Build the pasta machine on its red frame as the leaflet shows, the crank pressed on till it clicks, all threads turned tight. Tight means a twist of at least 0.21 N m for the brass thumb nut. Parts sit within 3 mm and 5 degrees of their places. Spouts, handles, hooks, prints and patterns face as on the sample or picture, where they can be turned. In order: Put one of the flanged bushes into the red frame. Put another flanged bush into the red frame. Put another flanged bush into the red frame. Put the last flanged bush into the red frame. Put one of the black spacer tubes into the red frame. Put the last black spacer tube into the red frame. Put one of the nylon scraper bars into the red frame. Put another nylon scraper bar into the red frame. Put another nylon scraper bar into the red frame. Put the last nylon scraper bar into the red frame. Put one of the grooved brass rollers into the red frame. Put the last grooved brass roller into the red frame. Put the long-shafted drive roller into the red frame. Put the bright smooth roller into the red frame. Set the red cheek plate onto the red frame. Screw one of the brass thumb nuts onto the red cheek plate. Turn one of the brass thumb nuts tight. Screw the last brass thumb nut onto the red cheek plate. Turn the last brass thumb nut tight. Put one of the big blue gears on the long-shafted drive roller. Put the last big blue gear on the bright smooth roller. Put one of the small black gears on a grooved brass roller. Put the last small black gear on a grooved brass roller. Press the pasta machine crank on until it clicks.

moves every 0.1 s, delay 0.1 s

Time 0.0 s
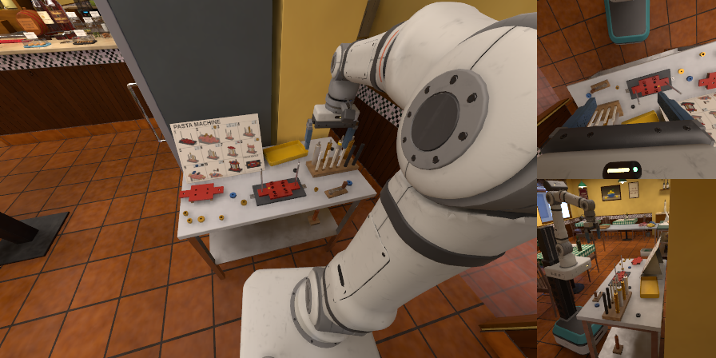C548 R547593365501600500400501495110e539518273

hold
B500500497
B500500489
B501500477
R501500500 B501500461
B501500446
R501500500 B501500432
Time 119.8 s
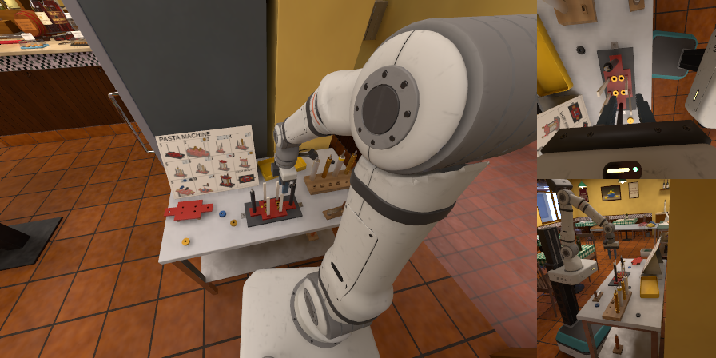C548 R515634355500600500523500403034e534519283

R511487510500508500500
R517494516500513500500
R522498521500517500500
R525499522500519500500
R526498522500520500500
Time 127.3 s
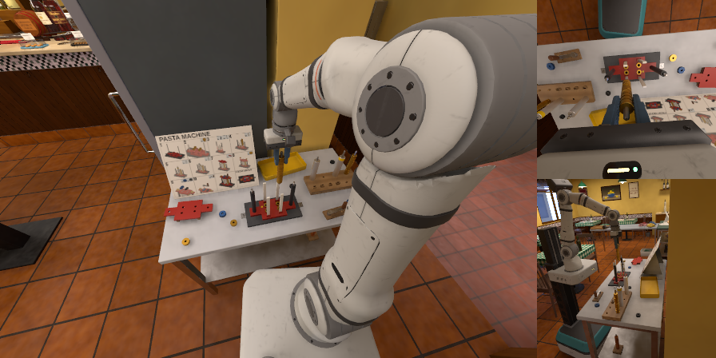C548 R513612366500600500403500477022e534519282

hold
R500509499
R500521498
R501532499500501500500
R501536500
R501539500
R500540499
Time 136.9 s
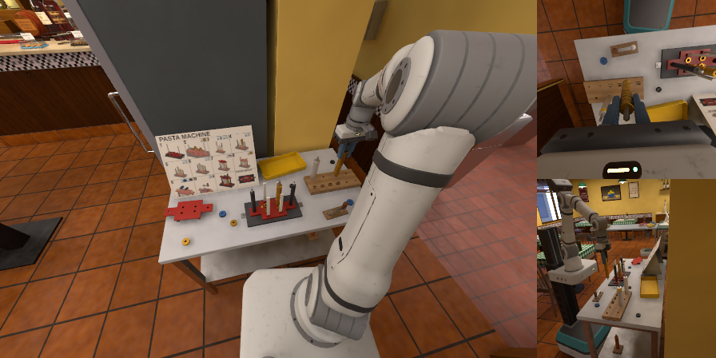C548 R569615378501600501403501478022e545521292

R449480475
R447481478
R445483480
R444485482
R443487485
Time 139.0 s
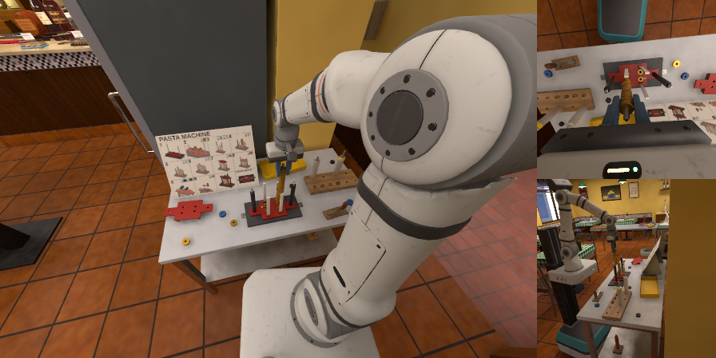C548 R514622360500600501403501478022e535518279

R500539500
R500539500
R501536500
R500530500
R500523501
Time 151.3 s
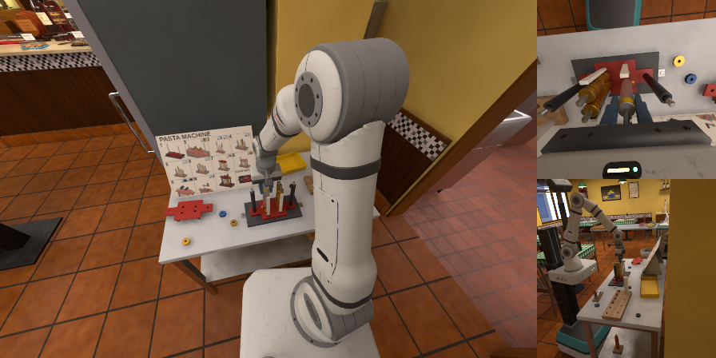C548 R499650364500600500403500477027e523525303

hold
R501503500
R501501500500500499510
hold
hold
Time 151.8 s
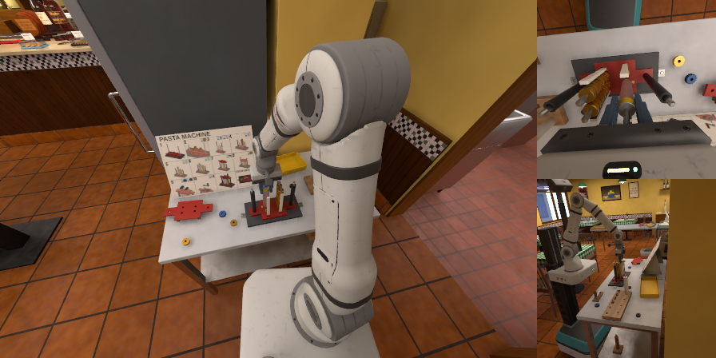C548 R499650363500600500403500477031e524525302

hold
R500497500
R499487500
R499474500
R500460500
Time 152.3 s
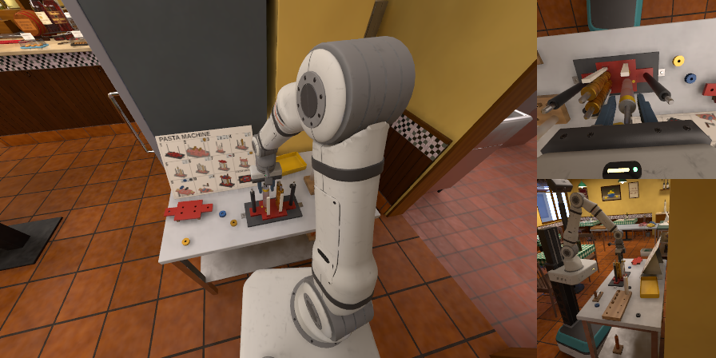C548 R499647363501600500403501477037e524525301

R501454500500500500504
R507460505
R515474511
R529488521
R540497528
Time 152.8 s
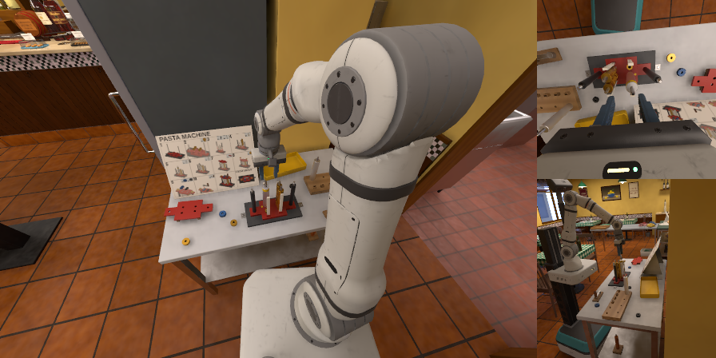C548 R505629368501600500403501477041e530521293

R548501532
R550502534
R550501535
R550502535
R550501535
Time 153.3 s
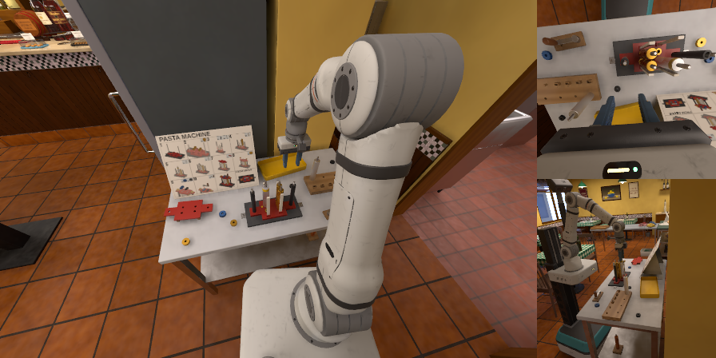C548 R527629383500600500403500478041e534524301

R550501534501500500500
R549501534
R548502533
R542504529
R533507523
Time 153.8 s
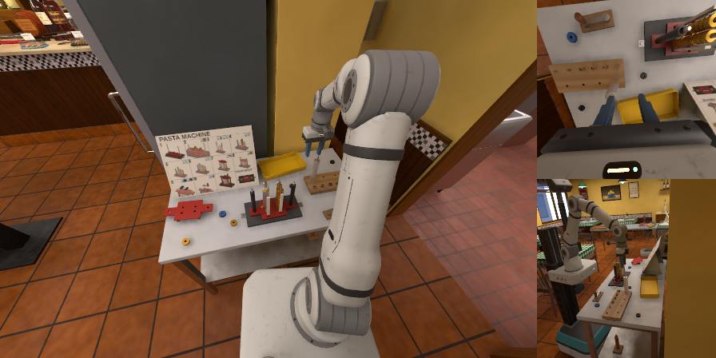C548 R551630400500600500403500478041e542530315

R519512513
R509516506
R502512501
hold
hold
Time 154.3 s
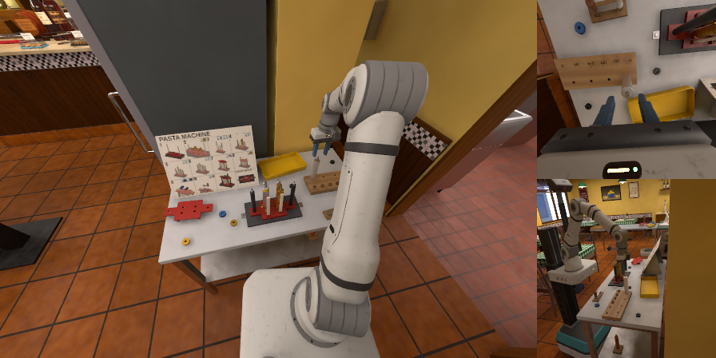C548 R559636405500600500403500478041e547535322

hold
hold
R499510500
R499520500
R499531500
R499534500
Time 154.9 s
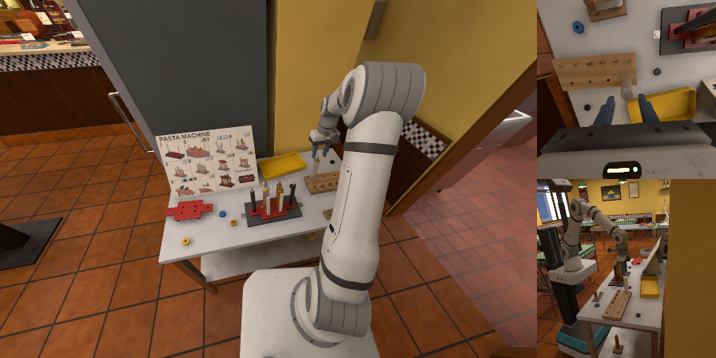C548 R558639405501600500403501477041e547536324

R500530499
R500521499
R500510500
R500503500
hold
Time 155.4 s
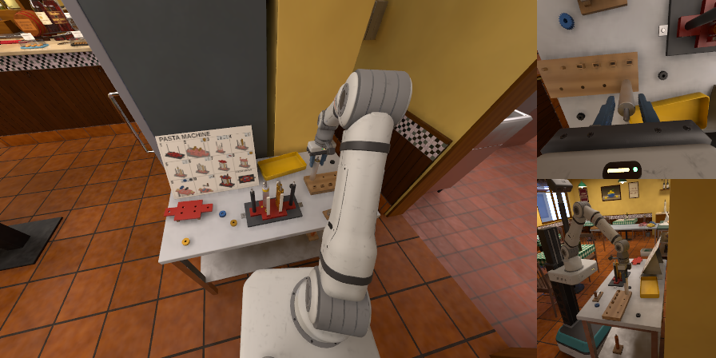C548 R558652405500600500403500477041e547540329

R500499500500500500478
hold
hold
hold
hold
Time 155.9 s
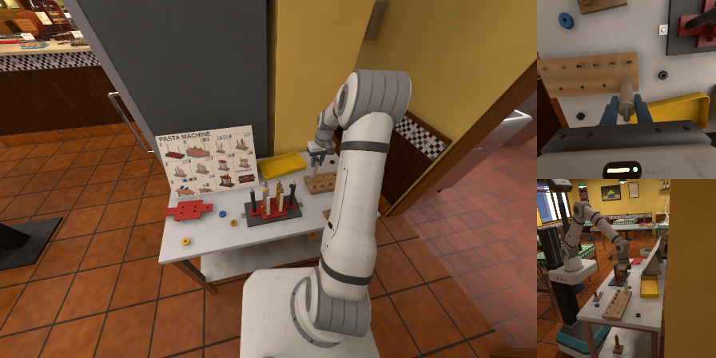C548 R558652405500600500403501477028e547540329

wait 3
R500489500
R499478499
R494467495
R487463488
R477461480
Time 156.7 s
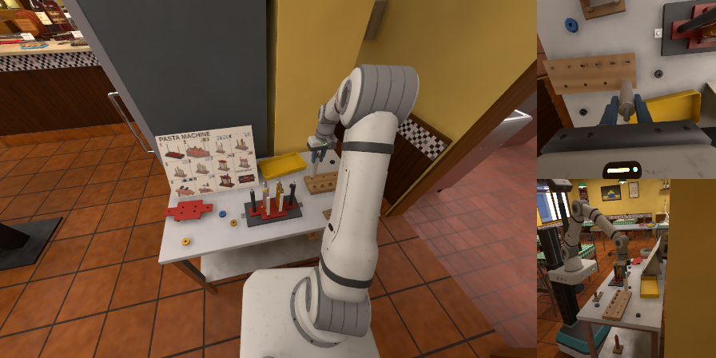C548 R557643404500600500403501477027e546537325

R470462474500500500490
R465464471
R465465470
R465465470
R465464470
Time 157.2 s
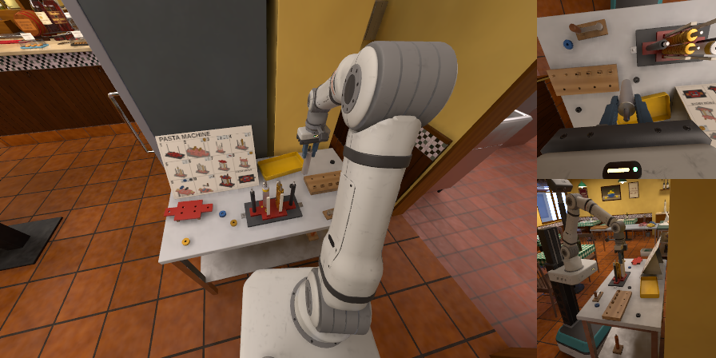C548 R539623389501600501403501477027e539525304

R465464471
R465465471
R464465470
R463467469
R461472467
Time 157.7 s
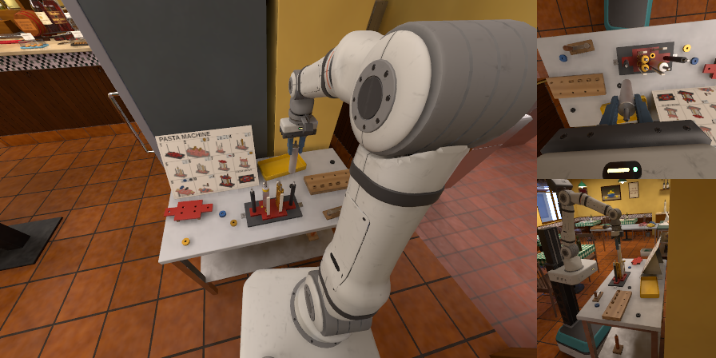C548 R522606374501600501403501478027e535519286

R460479466
R459489466
R462499468
R470514476
R480526484
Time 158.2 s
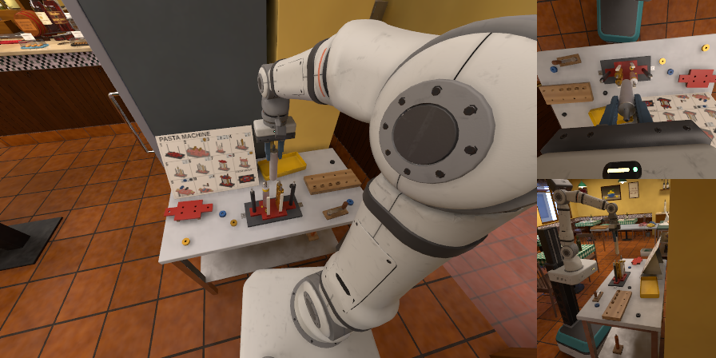C548 R504602359501600501403501478027e535518275

R490528492
R497522497
R500511499
hold
hold
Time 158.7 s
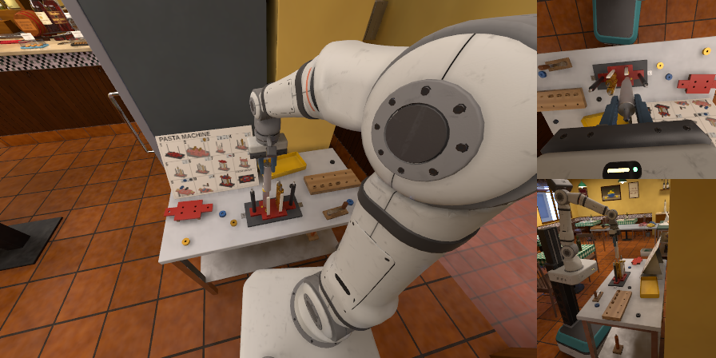C548 R501612356500600501403500478027e534518276

R500499500
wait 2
R500510499
R500521499
R500532499
R500536500
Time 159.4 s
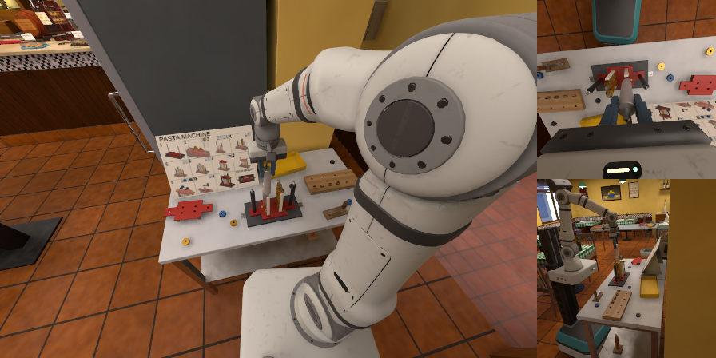C548 R501620356500600501403500477027e533518279

R500539500
R500539500
R501539500
R501537500
R500530500
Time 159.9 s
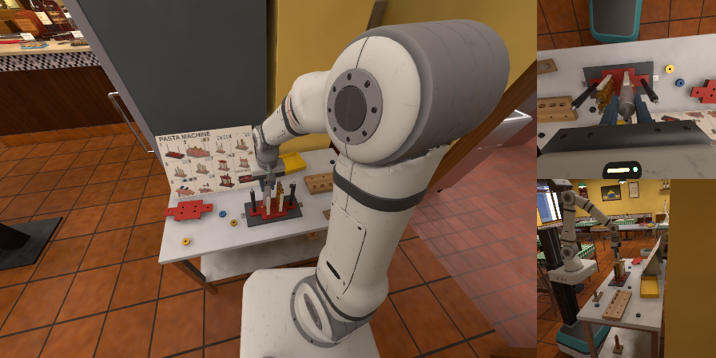C548 R501640356500600500403500477027e528521290

R500523500
R500515500
R501511500
R500505500
hold
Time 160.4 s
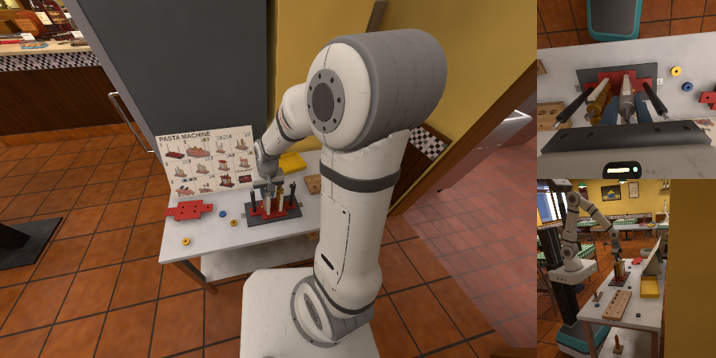C548 R501648356500600500403500477027e526523296

hold
R501502500
R501505500
R500507501
R500506501
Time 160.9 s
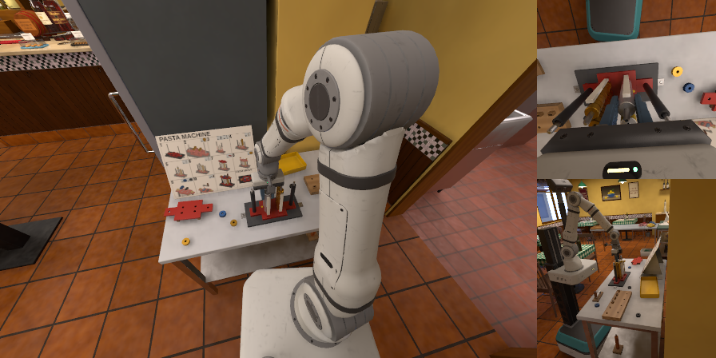C548 R501650356500600500403500477027e526523297

hold
hold
R501502501
R501501501500500499510
hold
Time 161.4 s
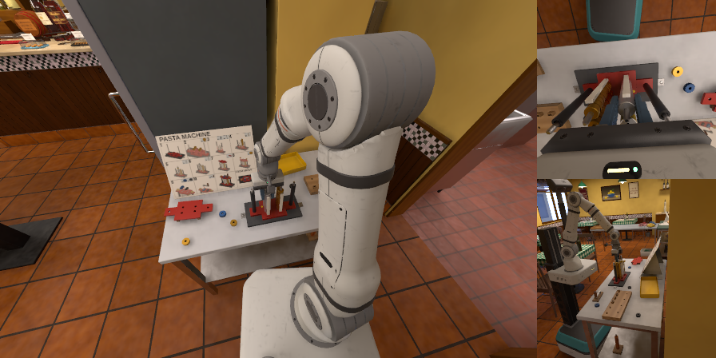C548 R501650356500600500403500477027e525523298

R501500500
R500499499501500500500
R500497499
R500488500
R500475500
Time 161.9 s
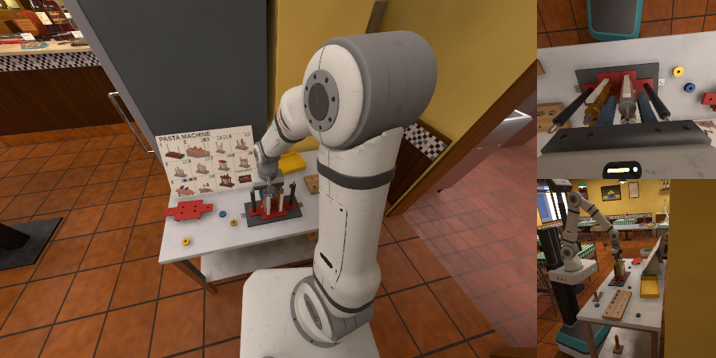C548 R501648356500600500403500477037e526523296

R499462500
R496456500500498500540
R487464501500494500540
R478477501500489500540
R467487501499484500540
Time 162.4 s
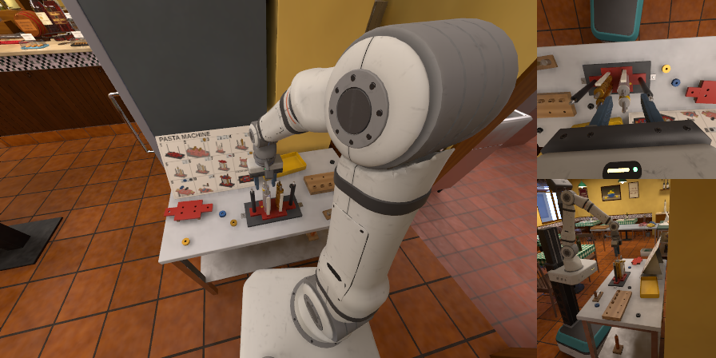C548 R497632356500600501404501472054e529520287

R461490501499481500540
R457495501500480500540
R457499501500480500533
R457504501500479500500
R457508501500479501500
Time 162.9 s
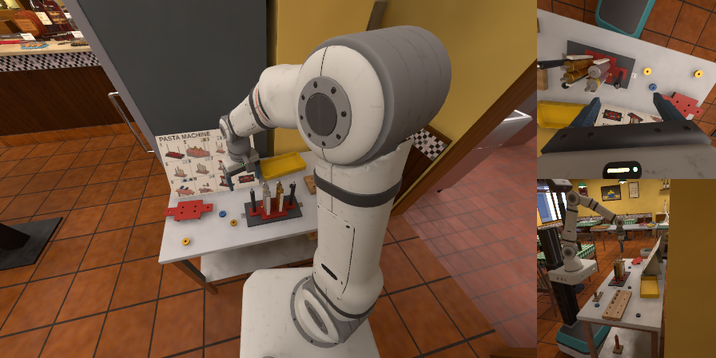C548 R477629357501600500418501442099e523521290

R458513501500479501500
R458517501500480501500
R457519502500480500500
R457520501500480500500
R458520501500479500500
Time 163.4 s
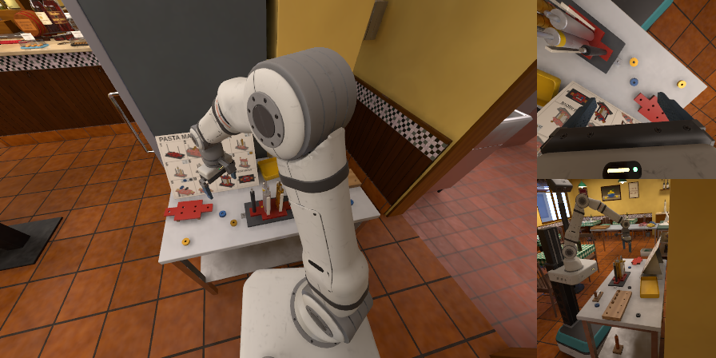C548 R454637357501600500447501415110e507529299

R458520501500479501500
R457519501500479501500
R457519501500480501500
R457520501500480501500
R458520501500480501500
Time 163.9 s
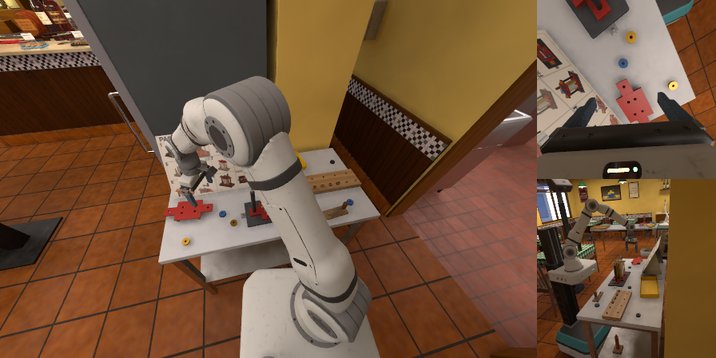C548 R432647357500600500481501402110e491539306

R458520501500480500500
R460519501500481500500
R466520501501483501500
R474521501501487501500
R485521500500493501500
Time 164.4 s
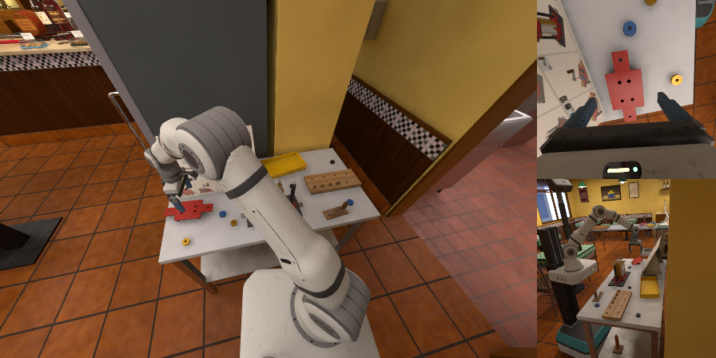C548 R415657357500600501510501400110e480549309

R494520500
R500512500
R501504500500500500500
hold
R500500500
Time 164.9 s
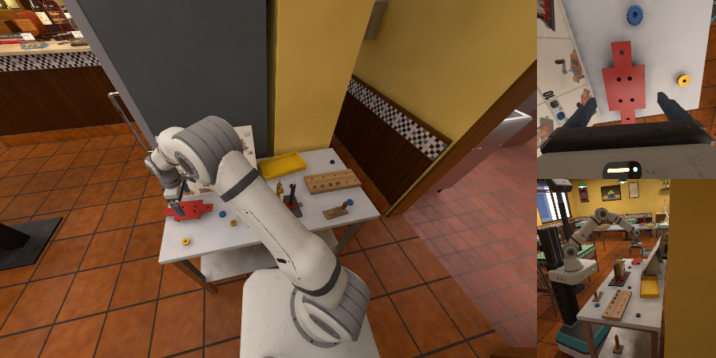C548 R412663357500600501514501401110e476554311

hold
hold
hold
R499511502
R498524503
R498533503
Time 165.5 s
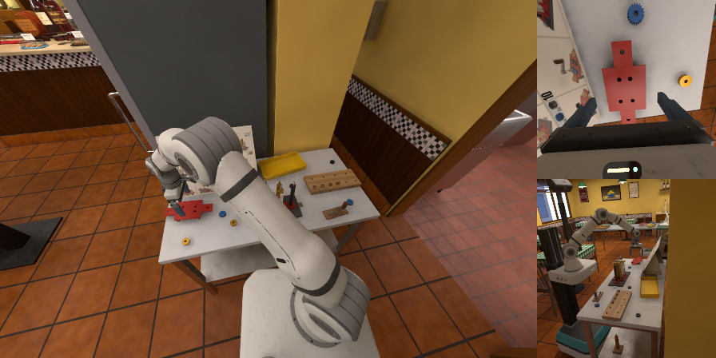C548 R412666358500600501514501401110e475555312

R498532501
R500527500
R500521500
R500512500
R500504500
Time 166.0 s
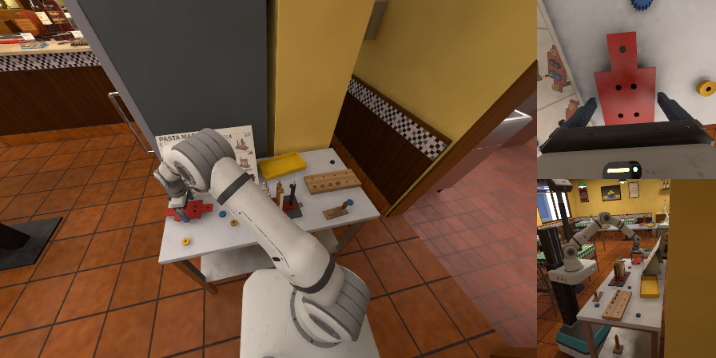C548 R411680358500600500514500401110e470563315

hold
R500499500500500500476
hold
hold
hold
